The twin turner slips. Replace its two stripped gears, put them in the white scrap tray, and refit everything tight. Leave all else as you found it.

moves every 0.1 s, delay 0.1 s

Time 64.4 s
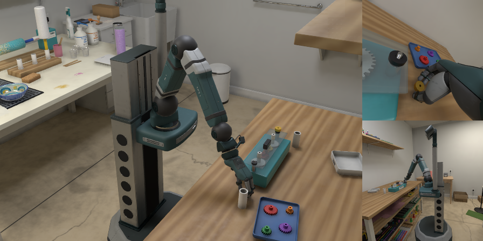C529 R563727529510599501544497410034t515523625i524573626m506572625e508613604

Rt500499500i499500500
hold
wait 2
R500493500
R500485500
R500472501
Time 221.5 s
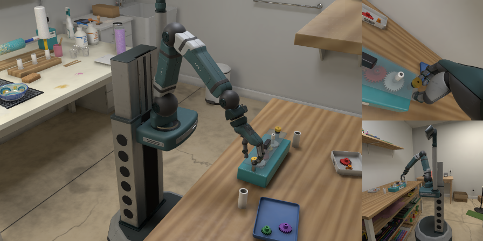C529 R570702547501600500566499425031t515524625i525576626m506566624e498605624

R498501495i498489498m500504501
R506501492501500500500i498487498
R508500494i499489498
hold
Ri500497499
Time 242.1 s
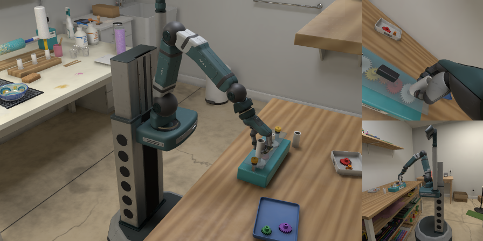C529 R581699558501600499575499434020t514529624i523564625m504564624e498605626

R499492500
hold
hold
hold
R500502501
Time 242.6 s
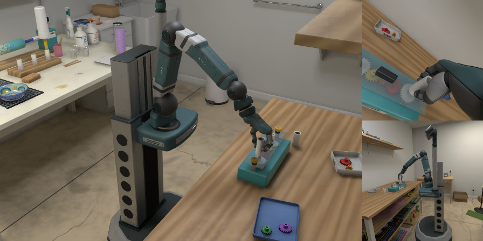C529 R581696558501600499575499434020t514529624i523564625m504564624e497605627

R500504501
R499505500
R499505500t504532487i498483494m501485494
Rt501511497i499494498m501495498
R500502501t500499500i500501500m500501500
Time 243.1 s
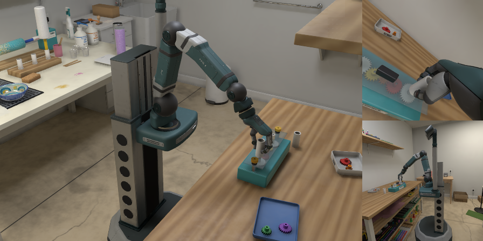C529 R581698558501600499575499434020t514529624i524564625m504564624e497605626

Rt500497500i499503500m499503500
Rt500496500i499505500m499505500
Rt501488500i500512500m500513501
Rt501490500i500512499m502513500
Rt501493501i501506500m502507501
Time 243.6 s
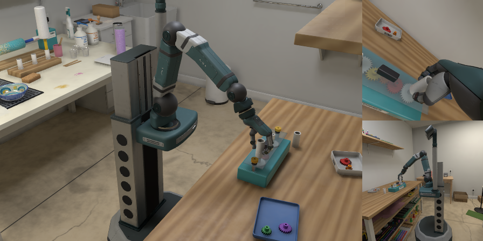C529 R581698558501600500575499434038t514520624i523573626m504573625e498605626

Rt500499500m502501500
Rm501498500
Rt500501500i500499500
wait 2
R500494500
R499487500
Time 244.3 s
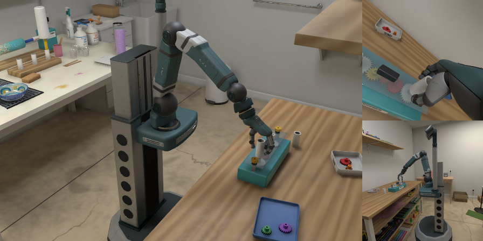C529 R581698558501600500575499434044t515517624i524576625m506576625e498605626

R499478500
R500472500
R501472500
R503477502500499500500
R510486509500497500500
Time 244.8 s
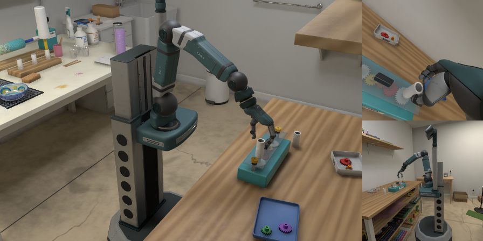C529 R581687558501600499575499434044t515517624i524576625m506576625e494604630

R518495518500494500500t500499500i500501500m500501500
R527503528500491500500
R535508535500489500500
R539512540500488500500
R541515542501488500500
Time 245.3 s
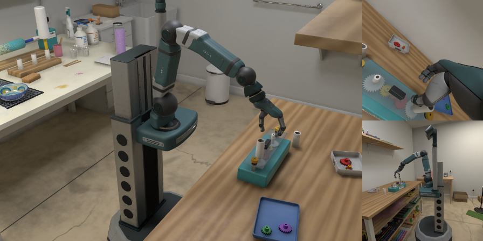C529 R594686571501600499584499446046t515516624i524577625m506577625e496604629

R541515543501488500500
R542515544500488500500
R541515544500488500500
R541515543500489500500
R540515543500490499500
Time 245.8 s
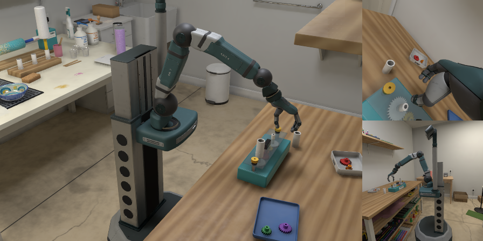C529 R614693592500600500594500465046t515516624i524577625m506577625e508607627

R539515542500490499500
R535515538500491500500
R530514532501493500500
R520511523501496500500
R512508514500498499500
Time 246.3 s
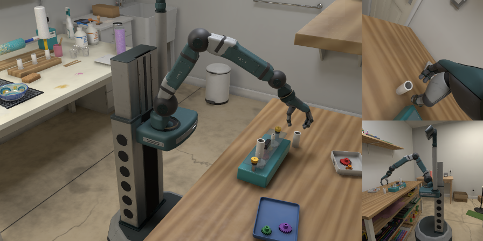C529 R632701610499600500598501480046t515516624i524577625m506577625e523612628

R505505507500499499500
hold
hold
hold
R500504500
R500510500
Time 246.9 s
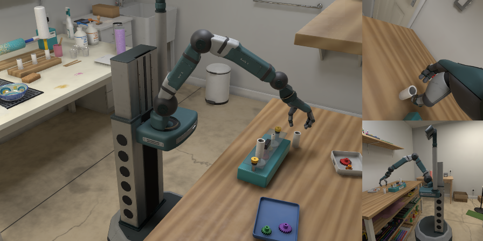C529 R634703612500600500598500481046t515516624i524577625m506577625e526614629

R500518500
R500524500
R500526500
R500525500t500506500i500494500m500495500
R500520500t500512500i500488500m500488500
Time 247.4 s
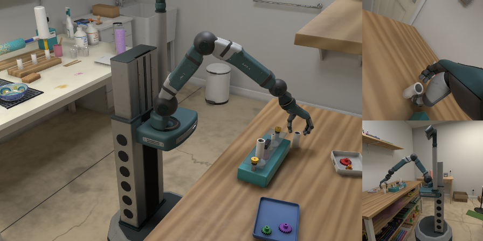C529 R635712612500600500598500481046t515516624i524577625m506577625e530616628

R500514499t500512500i500488500
R500507499t500511500i500489500m500489500
R500502500t501507498i499496499m500497499
Rt502518494i498492497m500493497
Rt503530488i498487495m499488494
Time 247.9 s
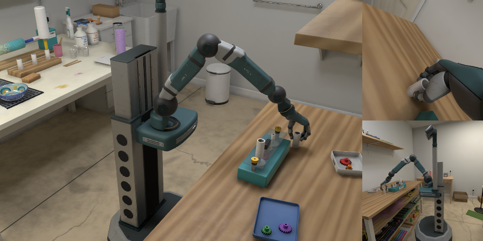C529 R635718612500600500598500481024t515527625i524565626m506566626e533618627

R500499500t503531488i498485495m499486494
R500493500t503530488i498483495m499485494
R500485500
R498471499
R495458497
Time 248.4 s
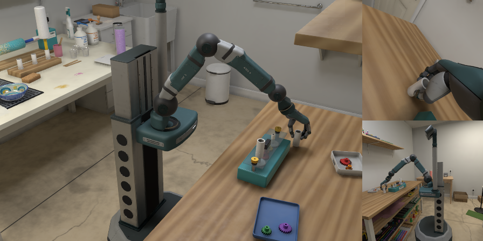C529 R635716612500600500598500481020t515530624i525565625m505566625e532617628

R489448493500502500500
R482445489500503500500
R472450483500504500500
R462458477500506501500
R454471471500508501500
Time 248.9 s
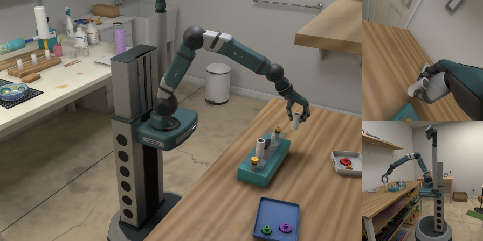C529 R629693609501600500598499478020t515530624i525565625m505565625e516609629

R451482469500509501500
R456495472500509500500
R464506476500507501500
R478513484500504501500
R490514492500502501500
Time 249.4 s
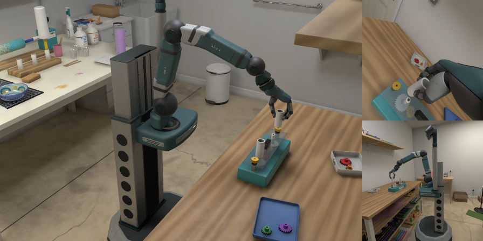C529 R605683595501600500593500464020t515530624i525565625m505565625e497604632

R497509496
R499503498
hold
hold
R500503500500501499500t504534485i496481493m500483493
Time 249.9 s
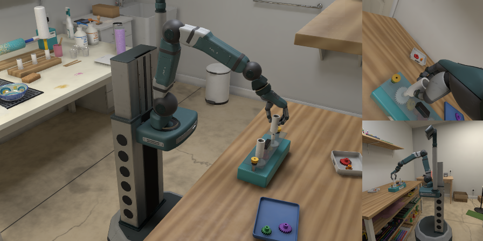C529 R602687593500600500592500462020t515530624i525565625m505565625e497604632

R499506500500502498500t504537482i496479491m500481491
R499509500501502498500t505540481i496477491m500479491
R499510500501502498500
R500510500
R500509500
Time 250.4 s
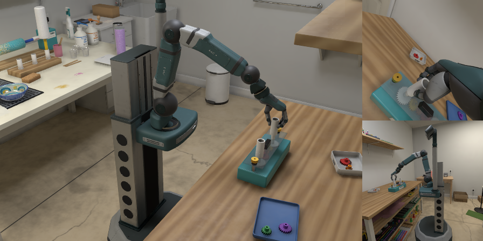C529 R602691593503600501591498459020t515529624i525564625m505565625e497604632

R500508500
R500507500
R500504500t505539482i496479492m500481491
hold
hold
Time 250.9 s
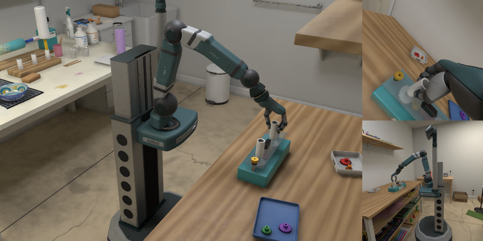C529 R602694593503600501591498459020t515529624i524564625m505565625e499605631

Rt505538483
hold
R500503500
R500505500
R499507500
R499510500500500500500
R500513500
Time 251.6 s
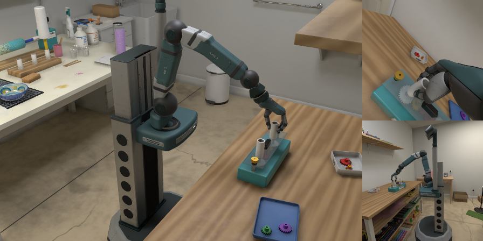C529 R602695593503600501591497459020t515529624i524564625m505565625e499605631

R500516500
R499517500t505539481i497480492
R499519500t506541480i497479492
hold
hold
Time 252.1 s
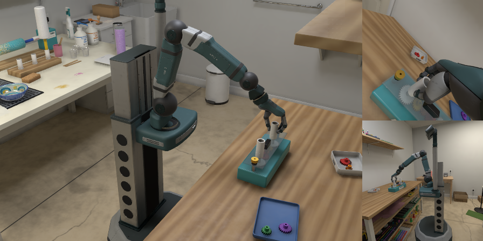C529 R602697593505600500591496459019t515529624i526563625m505564624e500605630

R499510500
R499506500
R500501500
R500496500t505540481i494480493
R500493501t505539482i494481493
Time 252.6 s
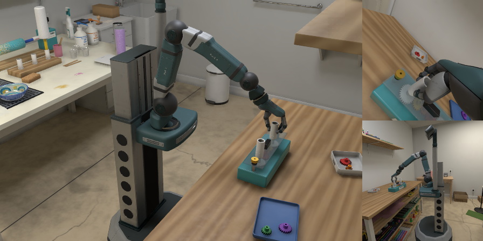C529 R602697592504600501591497459019t515529624i527563625m505564624e500605631

R500491501t505537483m500482492
Rt504535484m500483492
Rt504534485i497481493m501483493
Rt504533486i497482493m501484493
hold
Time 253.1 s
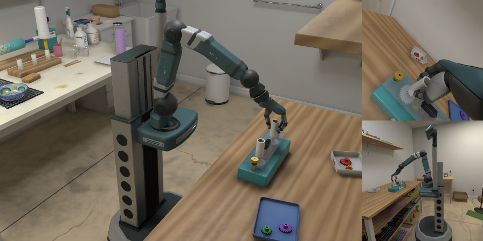C529 R602694593503600501591497459020t515529624i524565626m505564625e499605631

Rt503532487i496483494
Rt503531487m499484493
Ri496484494
hold
Rt504533486i496483494
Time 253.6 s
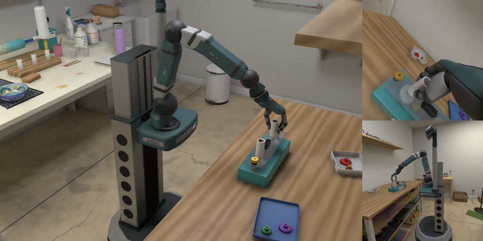C529 R602694593503600501591497459020t515529624i525564625m506565625e499605631

Rt504535485i496482494m500483493
Rt504536484i496481493m500482492
hold
Rt504535484
R499501501m501483492
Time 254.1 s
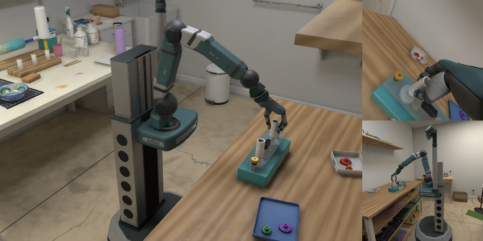C529 R602694593503600501591497459020t515530624i524565626m504564625e499605631

R499503501
R500504500
R500505500
R500505500t502519494i498490497m501491497
Rt500501500i500499500m500499500
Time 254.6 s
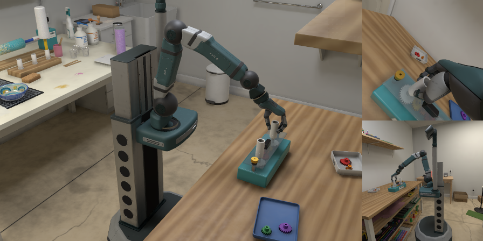C529 R602696593503600501591497459020t515529624i524565626m505565625e499605631

Rt500498500i500502500m500502500
Rt500497500i500505500m499504500
Rt500490500i500510500m500511500
Rt500487499i499512499m501514500
Rt500491500i499507500m502508500
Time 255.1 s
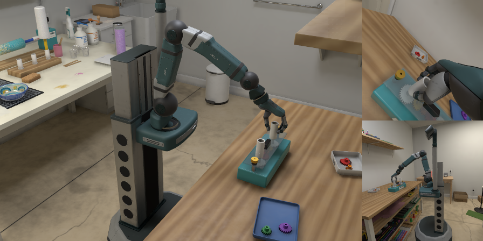C529 R602697593503600501591497459030t515525624i525570626m504569625e500605631

Rt501497500m502502500
Rm501498500
hold
Rt500501500
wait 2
R500495500
R500488500
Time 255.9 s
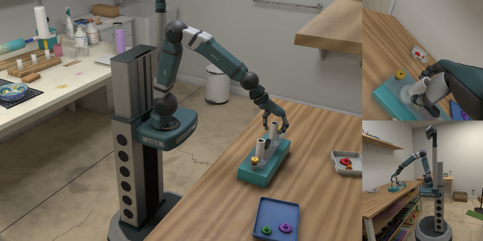C529 R602697593503600501591498459044t515517624i524577626m506576625e500605631

R500479500
R499473501
R496470502
R492470505
R481471511500498501500
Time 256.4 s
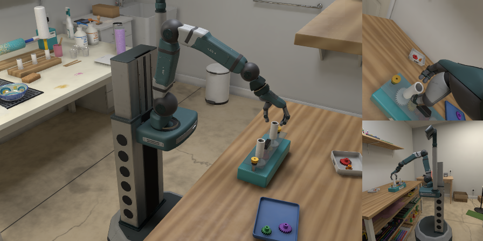C529 R601686593503600501591497459044t515517624i524577626m506576625e495604633

R471472517499497502500
R468475519499496502500
R472481518500497502500
R480487513500498502500
R487492508
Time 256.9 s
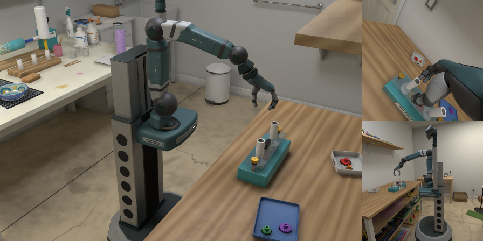C529 R588672601501600500593499464044t515517624i524577626m506576625e478604639

R494496504
hold
hold
hold
hold
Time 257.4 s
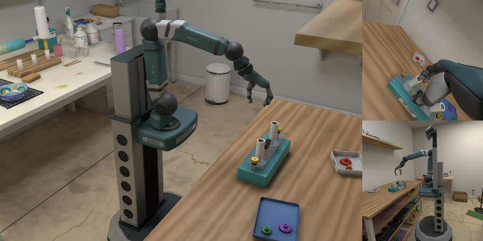C529 R584670603500600500593500464044t515517624i524577626m506576625e474605641

hold
hold
hold
hold
hold
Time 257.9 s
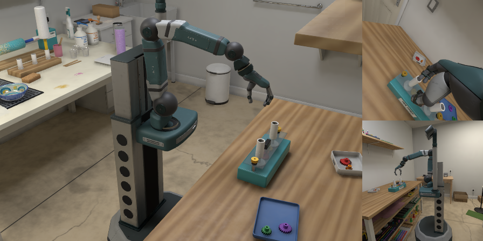C529 R585670603500600500593500464044t515517624i524577626m506576625e474605641

done
